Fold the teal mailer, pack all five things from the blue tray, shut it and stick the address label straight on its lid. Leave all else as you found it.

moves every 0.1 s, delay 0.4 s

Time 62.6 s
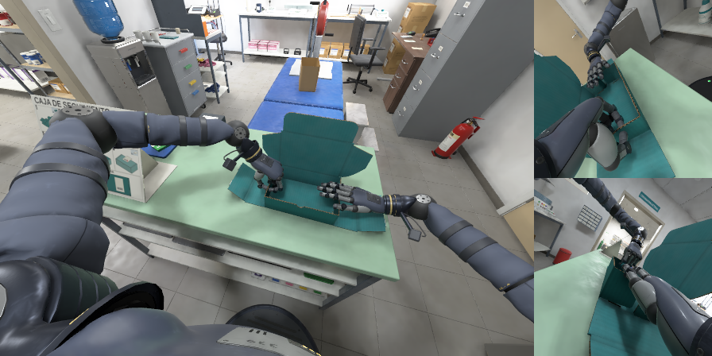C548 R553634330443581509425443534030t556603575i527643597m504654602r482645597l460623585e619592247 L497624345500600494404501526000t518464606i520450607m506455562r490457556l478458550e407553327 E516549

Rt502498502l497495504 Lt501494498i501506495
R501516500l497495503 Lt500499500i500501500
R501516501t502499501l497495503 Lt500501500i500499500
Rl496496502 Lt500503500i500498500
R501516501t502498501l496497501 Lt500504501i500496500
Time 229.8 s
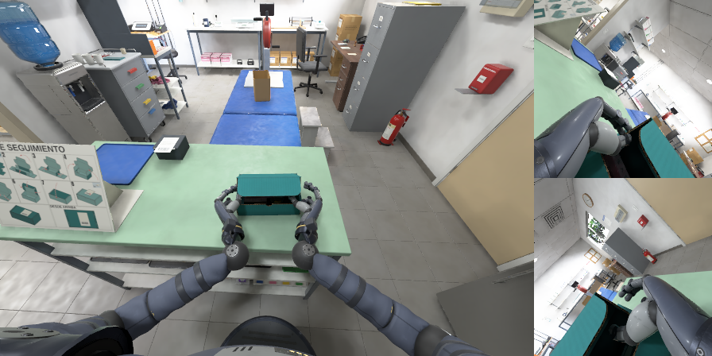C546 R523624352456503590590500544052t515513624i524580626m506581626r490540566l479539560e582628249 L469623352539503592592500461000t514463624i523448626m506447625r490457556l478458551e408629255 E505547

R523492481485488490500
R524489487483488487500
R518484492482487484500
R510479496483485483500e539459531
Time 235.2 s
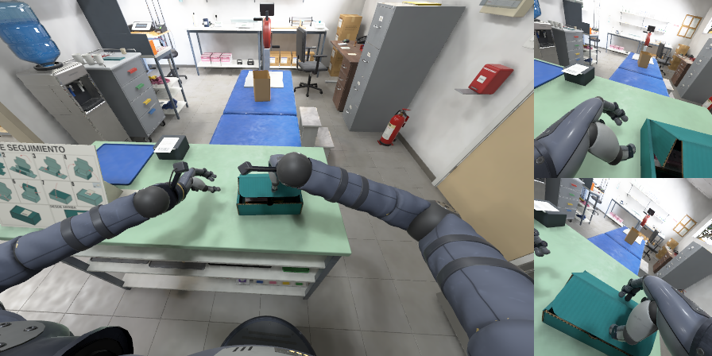C546 R500610351491598515498484599052t515514625i524580626m506581626r490540566l478539559e581587300 L449617357565569531543501410042t515482625i523425626m506425626r490460566l479461560e367584267 E505547

L534515547500521503500
L544519537500517502500
L554523521500510501500
L554524507500504501500
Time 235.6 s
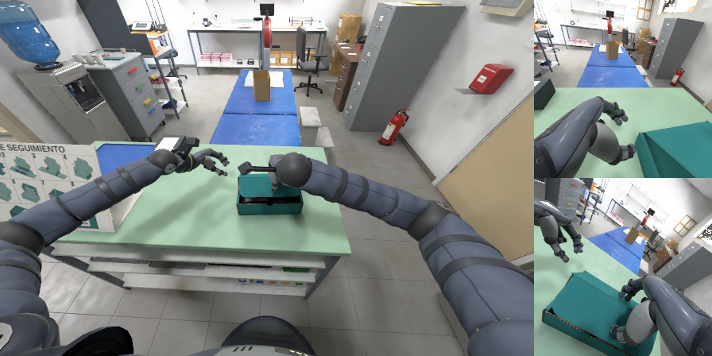C546 R500610351491598515498484599052t515513624i524580626m506581626r490540566l478539559e581587300 L456620378567574504507500400042t515482625i523425626m506425626r490460566l479461560e378582287 E505547

L549522501
R500502500502500500500 L538518496
R500506502506500500500 L525511491e508502503
R500510504507500500500 L514506491
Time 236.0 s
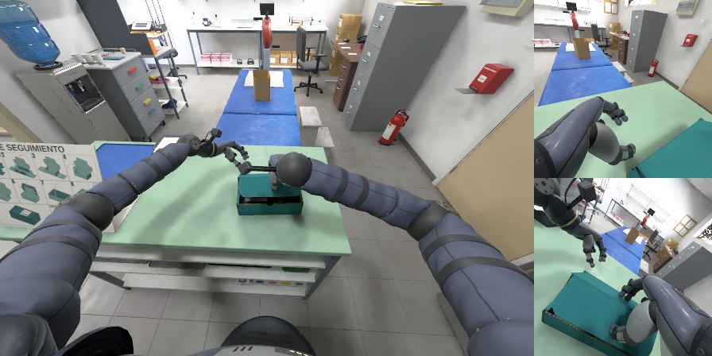C546 R500610351491598515498484599052t515513624i524580626m506581626r490540566l478539559e581587299 L474627393564576488482500402042t515482625i523425626m506425626r490460566l479461560e400587304 E505547

R500513505t500501501 L506502495
R500514506502500500500t500500501
R500515506503500501500 Lt501502500
R501516503505500501500e503506495
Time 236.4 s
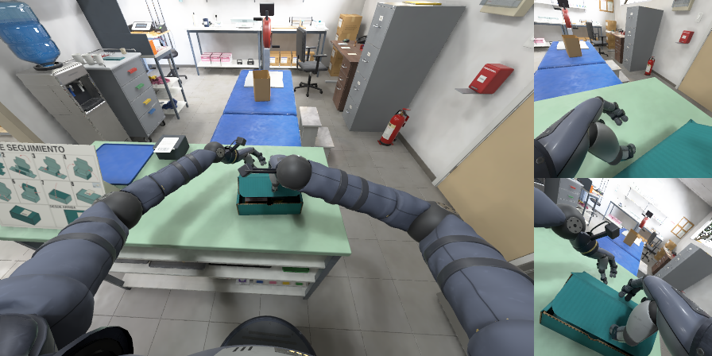C546 R500611352491598519498480598052t515514624i524580626m506581626r490540566l478539559e582588299 L490635392564576488481500402042t515482625i523425626m506425626r490460566l479461560e409590308 E505547

R501516499508500500500t501503500
R500514495511500500500 Lt502503500
R500515491514500500500 Lt502504500
R500513491t501504500 Li501500499
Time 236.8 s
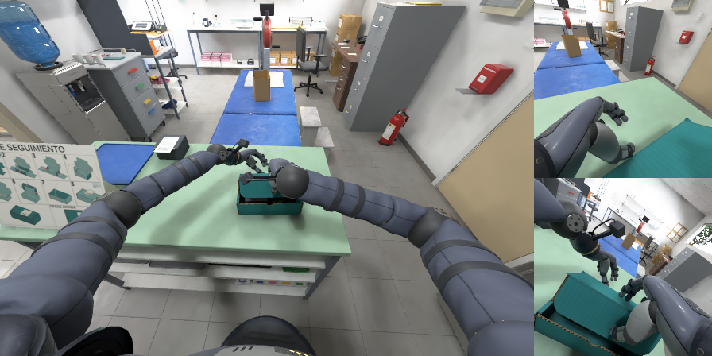C546 R500616354490597524498475597054t514512625i524580626m506581626r490540566l478539559e582591297 L491635391564576488482500402040t514480624i523425626m506425626r490460566l479461560e409590308 E505547

R500510493496500500500 Lt502505500
R500507496486500500500t501503500i500499500m500499500
R500508498481500500500t501507499i500496499m500494499r500500499l501501499
R500508499480500500500t500507499i500496499r500500497l501501498e494490509
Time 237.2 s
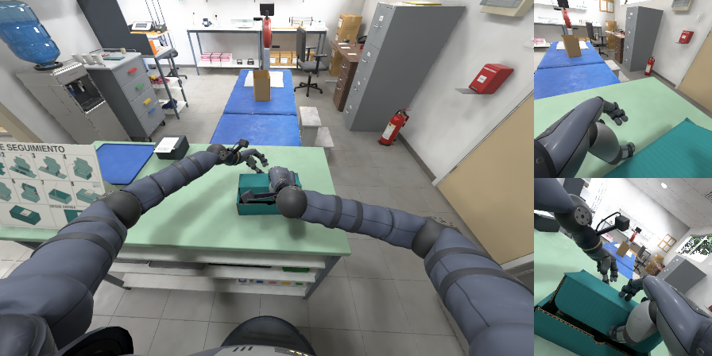C546 R500622353490592539498461592054t515511625i524580626m506581626r490540566l478539559e584596293 L491635391564576488482500402040t515480624i523425626m506425626r490460566l479461560e409590308 E505547

R500507499481500500500t500506499i500496500m500493499l501500497 Lt500503500
R500506499484500500500t500507499i500497500m500492499r500500497l500500497
R500507499486500500500t500505499r500500497 Lt499502500
R500506500490500500500t500501500i500502500m500499500r500500497l500501498
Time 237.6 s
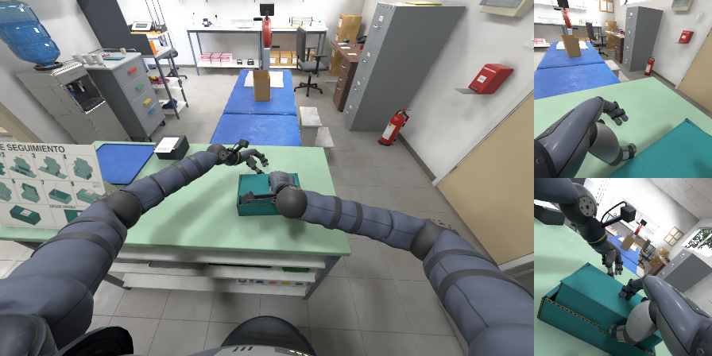C546 R500625350490596525498475597052t515514625i524579625m506583625r490540566l478539559e583596294 L491635391564576488481500402042t516482624i524425625m506425626r490460566l479461560e409590308 E505547

R500506500494500500500t500493501i500505501m500505502r500501503l500500504 Lt499501500
R500504500497500500500m500506502 Lt499500500
R500503500i500504500m500506502
Ri500504500m500507502r500500502
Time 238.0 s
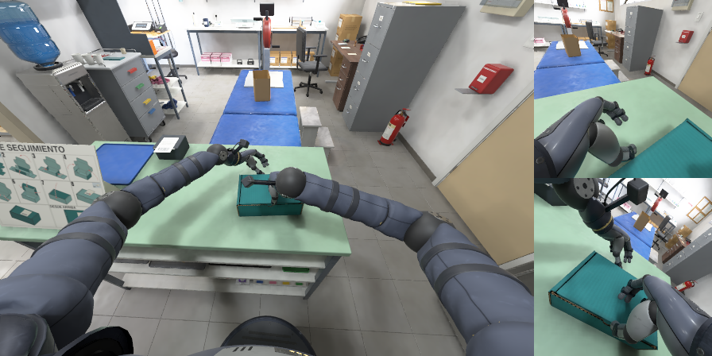C546 R500628349491600500498499600040t515520624i524575625m506576624r490540562l479539556e581593297 L491635390564576488481500402043t516483624i524425625m506425626r490460566l479461560e409590308 E505547

Lt499500501
Ri500502500m501508502
hold
R500504501m501509503 Lt500499500
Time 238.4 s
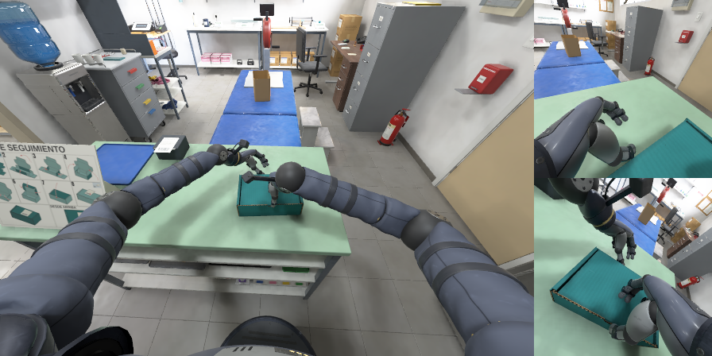C546 R500629349491599495498505600049t515514624i524578626m506577624r490541565l478539559e580593298 L491635391564576488481500402042t515482624i524425625m506425626r490460566l479461560e409590308 E505547

Rm501509503 L499501502
Rm501510503
Ri500499500m501511503 L499501502
L500501502
Rm501512503
Rt500505500i500496500m500501502 Lt500494499i500503500m500505499
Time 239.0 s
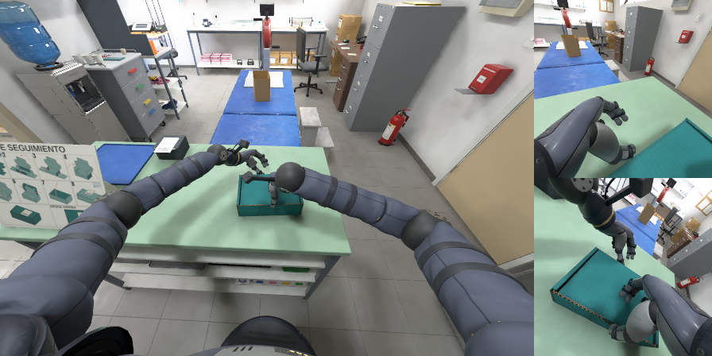C546 R500629349491599495498505600051t515513625i524581625m506577624r490541566l478539560e580593298 L491635391564576488481500402042t514482625i524425625m506425626r490460566l479461560e409590308 E505547

R500500502i500495500m500497501 L497501502500499501500i500504500m500506499
R500494501t500505500i500495500m500496501 L494499504
R500485500t500505500i500495500m500495500 L490490507t501500500i500499500m501500500
R501478501500498500500t500502500i500499500m500498500 L485480506501499500500t501496500i499501500m500501500l500500499
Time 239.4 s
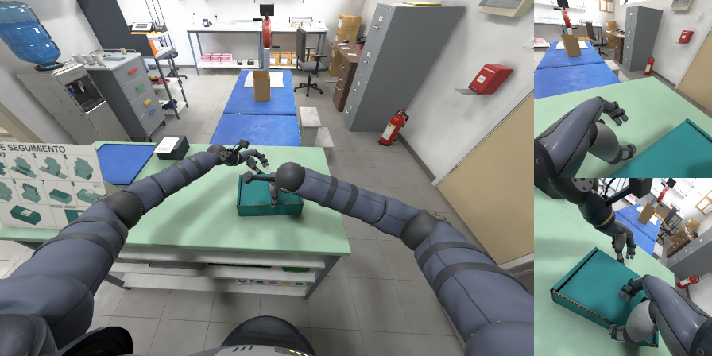C546 R500629349491600495499504600051t515513625i524581625m506578625r490541566l478539560e580593298 L491635391564576488481500402042t515482625i524425625m506425626r490460566l479461560e409590308 E505547

R504482506500491499500t500507499i500497500m500496499r500500499l501500499 L475478495506493500500t500499500i500503500l500501500
R509491511500484499500t500502500i500499500m500498500r500499500l501500500 L467480481510487500500t500497500i500502500m500502500l500500499
R511495514501480499500t499500500m500499500 L465482473512484499500t500501500i500502500m500501500l500500501
R512495515501479499500i500499500m500501500r500500501e516487499 L466481472513484498500t500496500m500502500l501500500e462518457
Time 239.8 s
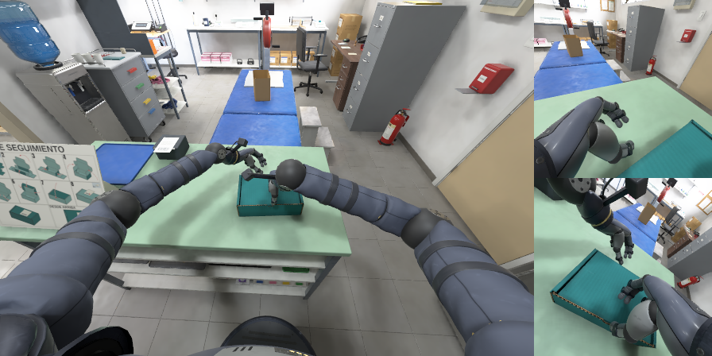C546 R500626349491599495498505600040t515519625i524575625m506574626r490541566l478539560e580591298 L489634392563577488482500402032t515476624i524429625m506430625r490460566l479461560e409589308 E505547

R513495516501477498500 L465480473514484498500t500501500m500500501
R515494518501474498500 L459480472515482499500m500499500
R516494520500472498500 L454479472516480501500m500499500
R516493520500471498500 L448481477516481505500
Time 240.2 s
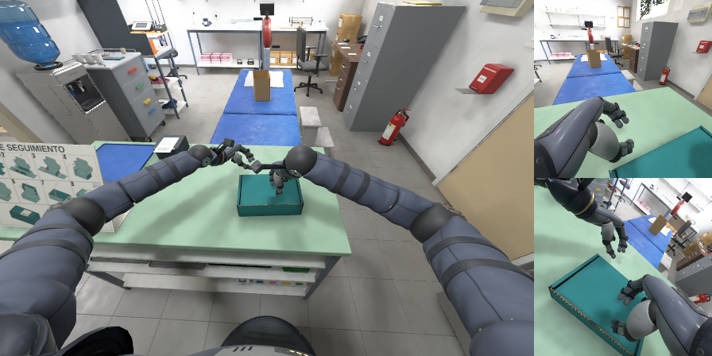C546 R504621353494600493478505597034t515522624i524573625m506571625r490540566l479539559e584587298 L476625387563577509499513401028t515474624i524431625m506431625r490460566l479461559e391587298 E505547

R516494520501471498500 L445486487514483509500
R516495520501471498500 L444494499511486514500
R516494521501471498500 L443501509508488519500
R516494521501471498500 L443505516506490522500
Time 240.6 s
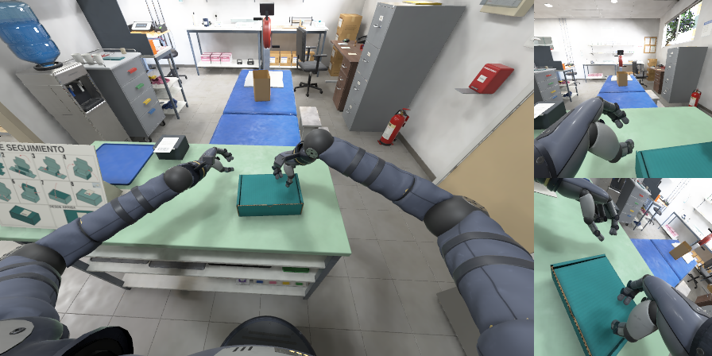C546 R510618361500600492443506582035t515521624i524572625m506572625r490540566l479539560e589581299 L458615376556571543525535410028t515475624i524431625m506431625r490460566l479461559e379597277 E505547

R516495520501471498500 L444506519505491522500
R515495519501472497500 L445507519505491523500
R514495517501475497500 L446506518505491523500e498496501
R511495513500480498500 L445506518505492523500e499497502
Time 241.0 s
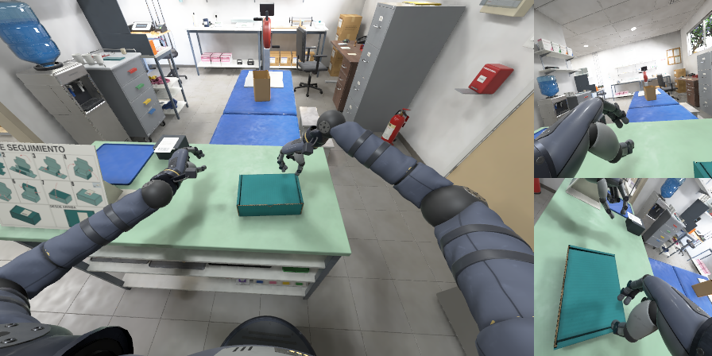C546 R517615370506600494414508550035t515521624i524572625m506572625r490540566l479539560e585576302 L432611375530570565533556424029t515475624i524432625m506431625r490460566l479461559e372595264 E505547

R508497509500485499500 L445506519505492523500e503503503
R505498505501492499500 L447508519505491522500e507508506
L450511521506492521500e512514510
L464520526508494515500e524525517
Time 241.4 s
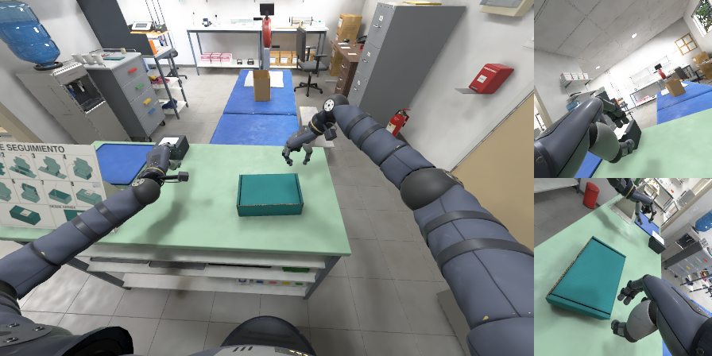C546 R524613378511599499401511511035t515521624i524572625m506572625r490540566l479539560e574570308 L407614383497569572521571433029t515475624i524431625m506431625r490460566l479461559e371593263 E505547

R500501500500500500500 L479529529508496509500e533530524
L492530527507498504500e533523526
L500524520506499501500
L502512510
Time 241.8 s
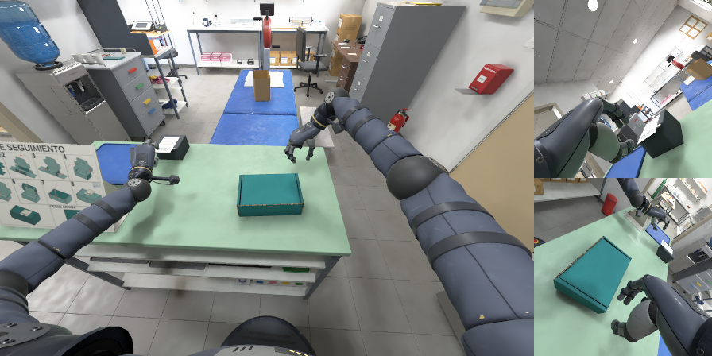C546 R526612381512599501401512497035t515521624i524572625m506572625r490540566l479539560e567566311 L382617393466557575502580440029t515475624i524431625m506431625r490460566l479461559e373596266 E505547

hold
hold
hold
hold
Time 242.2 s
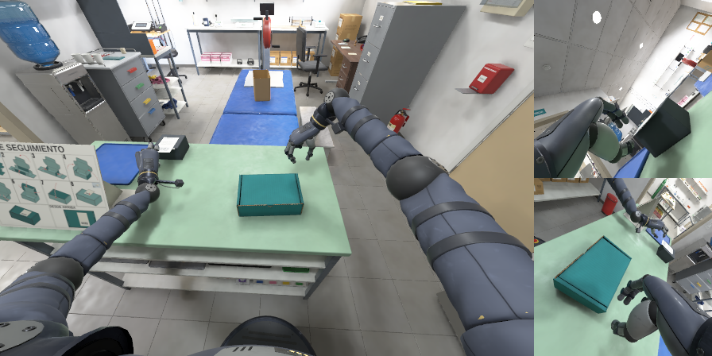C546 R526612381512599501401512497035t515521624i524572625m506572625r490540566l479539560e567566310 L376628404459546579497586449029t515475624i524431625m506431625r490460566l479461559e386605276 E505547

hold
L501499499
hold
hold
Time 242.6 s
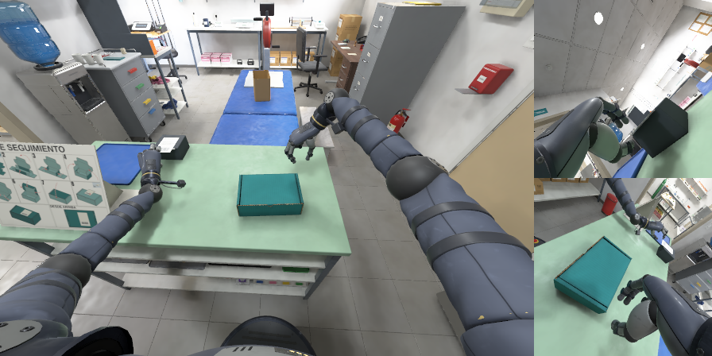C546 R526612381512599501401512497035t515521624i524572625m506572625r490540566l479539560e567566311 L376629405459545579498587450029t515475624i524431625m506431625r490460566l479461559e387606278 E505547

hold
L501501511t500496500i500504500m500505500
L501502522501501499500
L502502526t500496500i500504500m500505500
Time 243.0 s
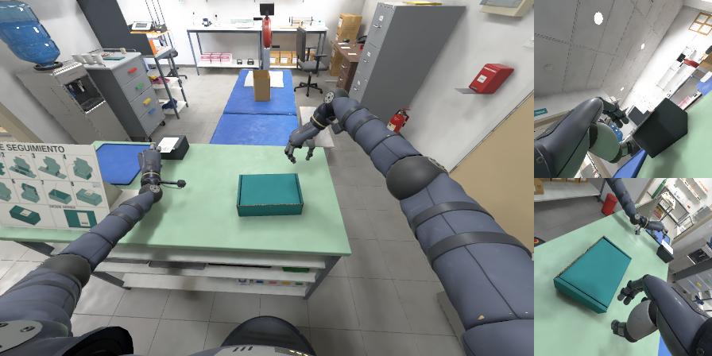C546 R526612381512599501401512497035t515521624i524572625m506572625r490540566l479539560e567566311 L376629404459545579498586450029t515475624i524431625m506431625r490460566l479461559e387606277 E505547

L501501523t500496500i500504500m500505500
L501499516i500504500m500505500
L501497509t500497500i500504500m500505500
R500499499 L501497504t500497500i500504500m500505500
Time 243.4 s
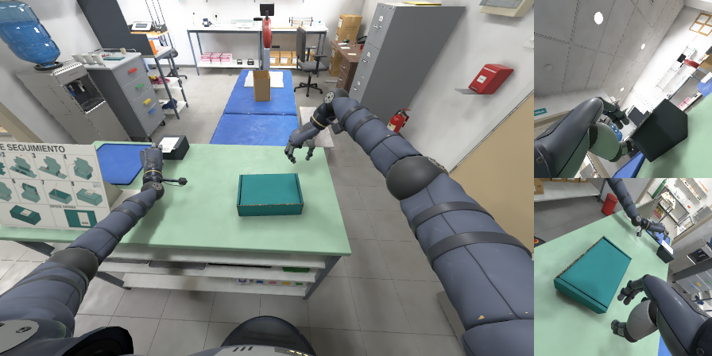C546 R526612381512599501401512497035t515521624i524572625m506572625r490540566l479539560e567566311 L376629409460545580498587451023t515472624i524434625m506435625r490460566l479461559e391605282 E505547

Lt500496500i500504500m500505500
Lt500496500i500504500m500505500
Lt500496500i500504500m500505500
Lt499496500i500504500m500504500
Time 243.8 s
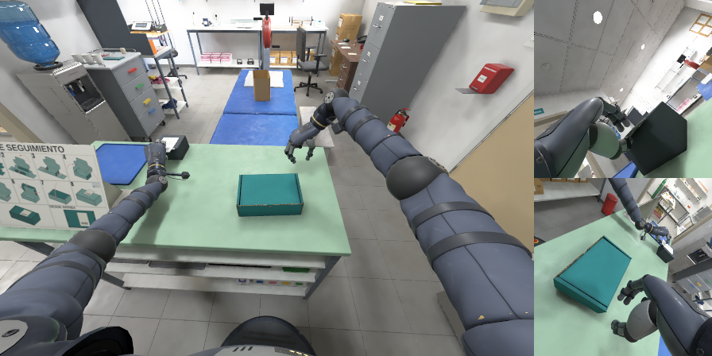C546 R526612381512599501401512497035t515521624i524572625m506572625r490540566l479539560e567566310 L377629417460544580498587451013t515468624i524439625m506441625r490460566l479461559e396603290 E505547

Lt499496500i500505500
Lt500496500i500504500
Lt501493498i499503499m500505498
Lt503477490i497510495m499513493r500500498l500500498
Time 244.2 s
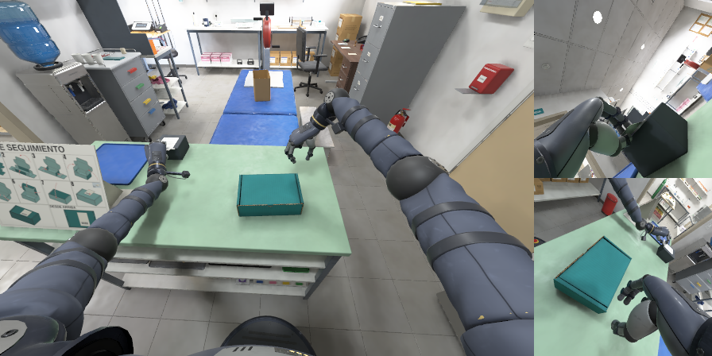C546 R526612381512599501401512497035t515521624i524572625m506572625r490540566l479539560e567566310 L377629417460545580498587451003t516464624i524444625m506447626r490460566l479461559e396602291 E505547

L499499499t505463478i495517490m498519487r500500497l500500497
L500493496t506460475i495520489m496521486
L500485490m496522485r500500497l501500497
L500476484r500500497
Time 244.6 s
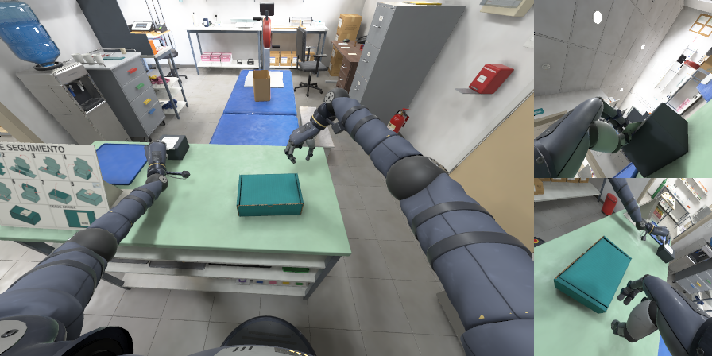C546 R526612381512599501401512497035t515521624i524572625m506572625r490540566l479539560e567566311 L377629417460544580498587451000t515461625i524448626m507449626r490460566l479461559e396602291 E505547

L500469481i494520490l500499498
L505466477r499500497l500500498
L513467474
L528476471501499500500i494520489r500499497l500499498e483498477
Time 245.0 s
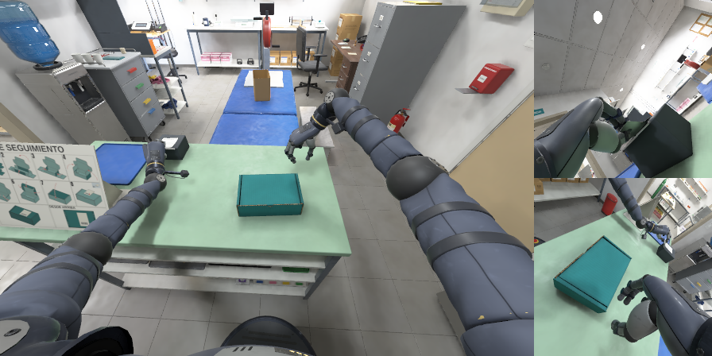C546 R526612381512599500401512497035t515521624i524572625m506572625r490540566l479539560e567566310 L377626415460545580498587450000t516458623i524449624m507450625r491460562l479461556e393603287 E505547

L541487469e491502482
L548495469501499501500e500509485
L550496470502498501500r499499499l500499499e506513489
L550497470502498500500e510515492
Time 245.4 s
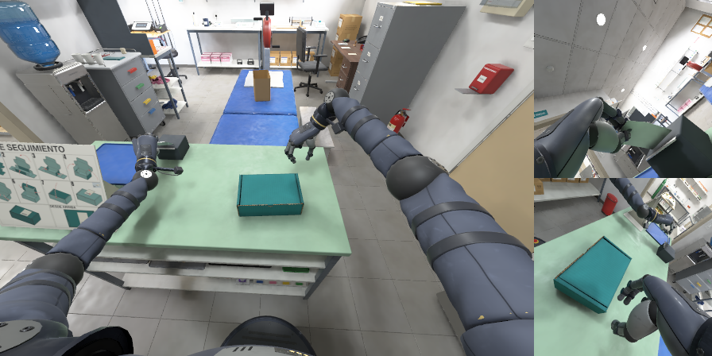C546 R526612381512599500401512497035t515521624i524572625m506572625r490540566l479539560e567566310 L379612405460545580498587450000t516458623i524449625m506450625r490460559l479461554e384603275 E505547

L550498470502498500500e513516493
L551497469r500498499l500499499e516518495
L551496469502499500500e520520496
L550497470502498500500e524521497
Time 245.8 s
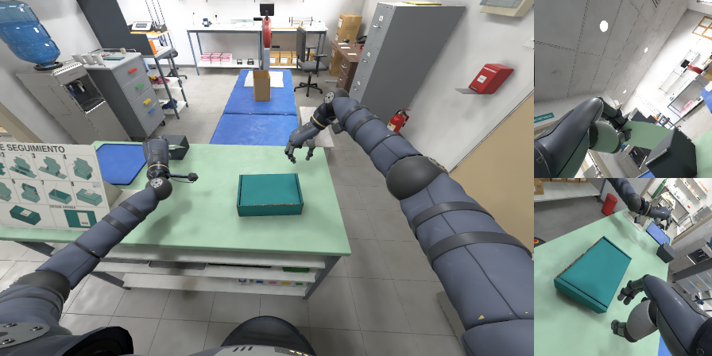C546 R526612381512599501401512497035t515521624i524572625m506572625r490540566l479539560e567566311 L399607392458543580499588452000t516458623i524449625m506450625r490459557l479459552e382606268 E505547

L550497470502498500500e527521499
L551497470502499500500e530521499
L551497470502499500500e533521499
L551496471502498500500e537519500
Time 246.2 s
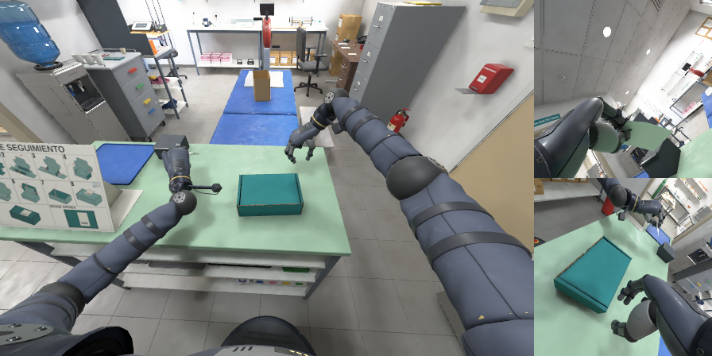C546 R526612381512599500401512497035t515521624i524572625m506572625r490540566l479539560e567566311 L420606378457541580500589454000t516458623i524449625m506450625r490457556l478458551e389614266 E505547

L552497473e541518501
L554499481501499500500e545515504
L556501489e549512508
L558502498e551507512
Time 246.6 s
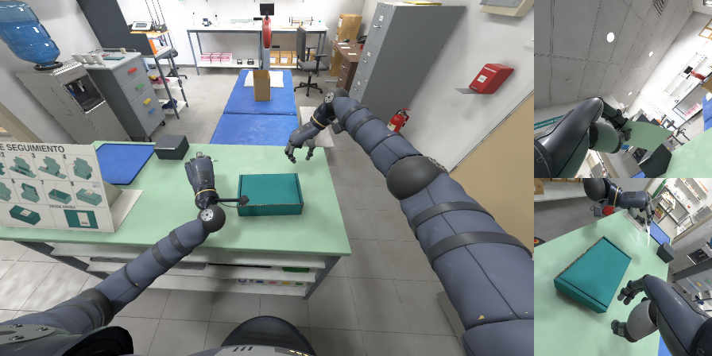C546 R526612381512599501401512497035t515521624i524572625m506572625r490540566l479539560e567566311 L442604364455539580501590456000t516458623i524449625m506450625r490457556l478458551e402623265 E505547

L557504504e551503514
L554504507e548499514
L549504507e544496512
L539503506e535494510
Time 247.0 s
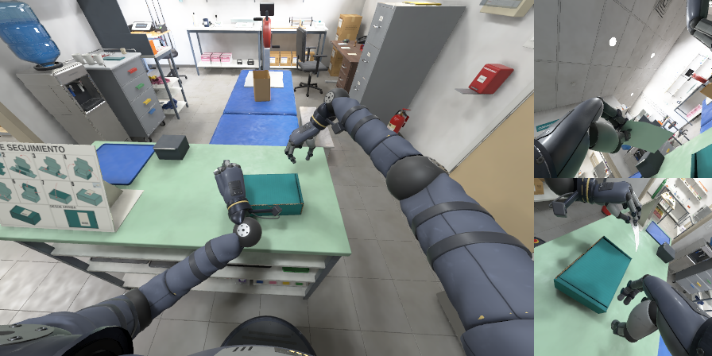C546 R526612381512599501401512497035t515521624i524572625m506572625r490540566l479539560e567566311 L466604356453538580501591458000t516458623i524449625m506450625r490457556l478458551e421630267 E505547

L529502505e522493512
L515501503e510495509
L504500501e502498503
hold
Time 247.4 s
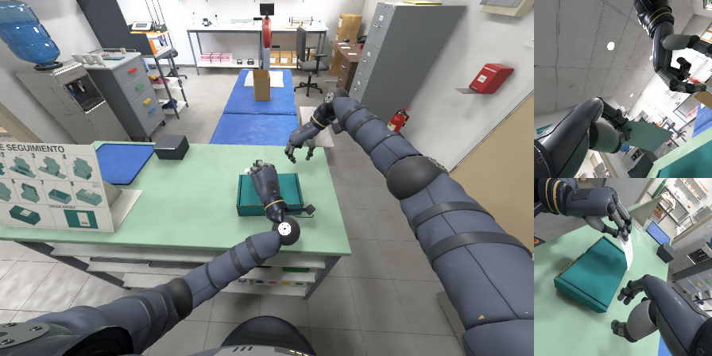C546 R526612381512599501401512497035t515521624i524572625m506572625r490540566l479539560e567566310 L490605358453538580501591458000t516458623i524449625m506450625r490457556l478458551e443629272 E505547

hold
hold
hold
L500503500500502504500
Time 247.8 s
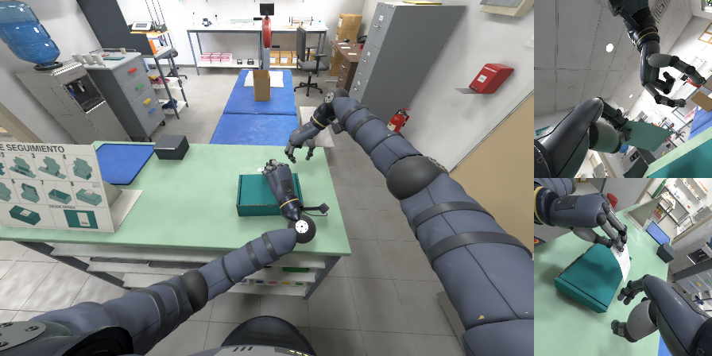C546 R526612381512599501401512497035t515521624i524572625m506572625r490540566l479539560e567566310 L498606360453538580501591458000t516458623i524449625m506450625r490457556l478458551e449627276 E505547

L501506500500504507500
L501510499500503505500
L500513498
L500515496
